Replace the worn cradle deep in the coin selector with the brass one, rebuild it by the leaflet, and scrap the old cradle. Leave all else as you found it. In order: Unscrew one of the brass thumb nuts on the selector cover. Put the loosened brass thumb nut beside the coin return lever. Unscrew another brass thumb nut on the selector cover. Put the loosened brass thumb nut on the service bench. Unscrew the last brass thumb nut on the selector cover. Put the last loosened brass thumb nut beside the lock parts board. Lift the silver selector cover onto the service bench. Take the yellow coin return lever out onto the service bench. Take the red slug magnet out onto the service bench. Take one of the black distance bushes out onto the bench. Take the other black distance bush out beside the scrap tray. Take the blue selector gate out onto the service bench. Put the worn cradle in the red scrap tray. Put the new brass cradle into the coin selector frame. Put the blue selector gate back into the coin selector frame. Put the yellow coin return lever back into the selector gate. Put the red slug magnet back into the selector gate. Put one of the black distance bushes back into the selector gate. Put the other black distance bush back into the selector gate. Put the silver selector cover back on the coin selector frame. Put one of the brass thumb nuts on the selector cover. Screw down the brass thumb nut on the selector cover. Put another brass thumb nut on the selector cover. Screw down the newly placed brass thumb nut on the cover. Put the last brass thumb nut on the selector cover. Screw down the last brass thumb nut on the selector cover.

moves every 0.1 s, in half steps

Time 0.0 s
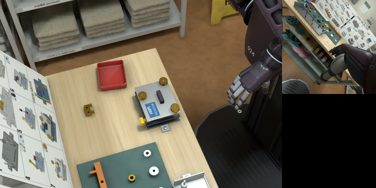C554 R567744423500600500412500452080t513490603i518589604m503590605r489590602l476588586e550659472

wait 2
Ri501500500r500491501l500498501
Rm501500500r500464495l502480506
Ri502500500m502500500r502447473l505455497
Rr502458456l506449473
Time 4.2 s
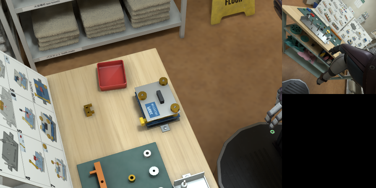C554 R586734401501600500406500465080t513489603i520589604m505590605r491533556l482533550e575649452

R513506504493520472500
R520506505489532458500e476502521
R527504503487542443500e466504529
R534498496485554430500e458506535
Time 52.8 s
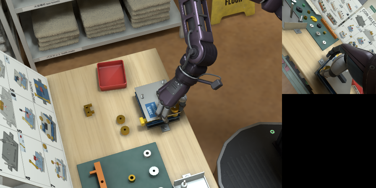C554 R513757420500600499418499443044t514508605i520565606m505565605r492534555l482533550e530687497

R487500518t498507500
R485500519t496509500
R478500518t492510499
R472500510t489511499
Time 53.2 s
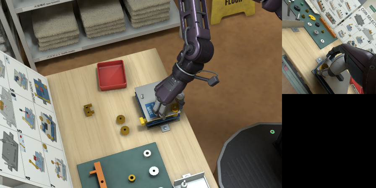C554 R512757423500600499418499443048t520505605i520565606m505565605r492534555l482533550e531688500

R467500500t488515499
R472500486t493518498e498494485
R485500478501500501500t500513498e496494478
R499498475t503499500e496496475
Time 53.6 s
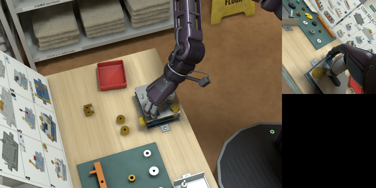C554 R506757422499600499418499443032t508521603i520565606m505565605r492534555l482533550e530687498

R505498477t504494501
R513498480t504493502
R519498485t502496501
R524500492
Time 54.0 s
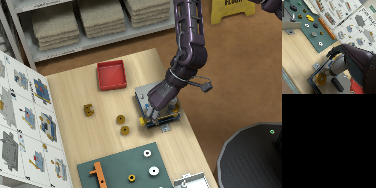C554 R508756418499600499418499443036t511517604i520565606m505565605r492534555l482533550e530687494

R527500500t501496500
R526500510t502494500
R521502519t502491501
R511502526t500488501
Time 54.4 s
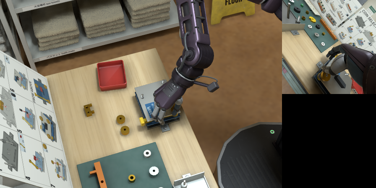C554 R511756418499600499418499443030t517522603i520565606m505565605r492534555l482533550e530687495

R503502530t496486501
R490502529t492485501
R481502524t489486501
R474502517t484492500
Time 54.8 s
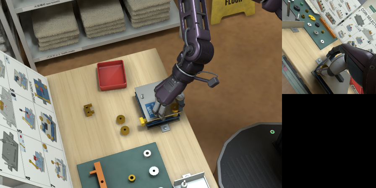C554 R511756422499600499418499443048t523504604i520565606m505565605r492534555l482533550e531688500

R471500506t484502500e501498501
R475500488t488508499e499496489
R485498478t498509500
R496500475t504508500
